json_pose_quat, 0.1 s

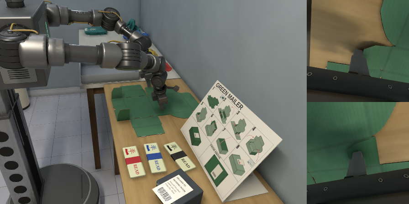R 659 -49 822, 17 17 -97, 0 -99 -17, 0. L 655 210 821, 17 3 -98, 1 -100 -3, 0. Base. Camera 296 -1086 1529, 25 82 -52, 96 -26 5
{"right": {"position": [0.659, -0.049, 0.822], "rotation": [0.086, -0.992, 0.006, -0.087], "gripper": 0.000}, "left": {"position": [0.655, 0.210, 0.821], "rotation": [0.017, -0.996, -0.005, -0.088], "gripper": 0.000}, "base": [0.000, 0.000, 0.000]}

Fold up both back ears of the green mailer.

{"right": {"position": [0.660, -0.048, 0.816], "rotation": [0.087, -0.992, 0.006, -0.086]}, "left": {"position": [0.656, 0.208, 0.831], "rotation": [-0.016, -0.996, -0.008, -0.087]}}
